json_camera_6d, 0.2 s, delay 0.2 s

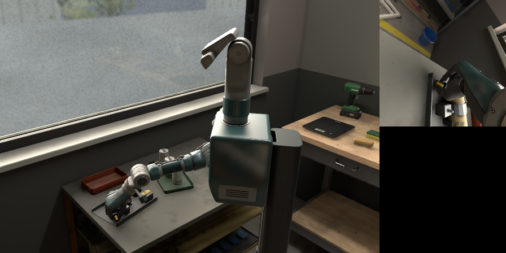R -309 378 1547, -11 80 59, -91 16 -38, 3, tips 15 34 124, 16 59 126, 6 43 74, -10 40 65, -22 39 59. Base. Camera 1800, 1 -92 -39
{"arm": {"position": [-0.309, 0.378, 1.547], "rotation": [0.403, 0.581, -0.707, -0.909, 0.162, -0.385], "gripper": 0.003, "thumb": [0.015, 0.034, 0.124], "index": [0.016, 0.059, 0.126], "middle": [0.006, 0.043, 0.074], "ring": [-0.010, 0.040, 0.065], "little": [-0.022, 0.039, 0.059]}, "base": [0.000, 0.000, 0.000]}

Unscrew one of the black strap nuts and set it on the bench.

{"arm": {"position": [-0.308, 0.378, 1.548], "rotation": [0.404, 0.581, -0.707, -0.909, 0.165, -0.384], "gripper": 0.000, "thumb": [0.016, 0.046, 0.121], "index": [0.018, 0.044, 0.121], "middle": [0.006, 0.044, 0.070], "ring": [-0.010, 0.040, 0.061], "little": [-0.020, 0.040, 0.054]}, "base": [0.000, 0.000, 0.000]}
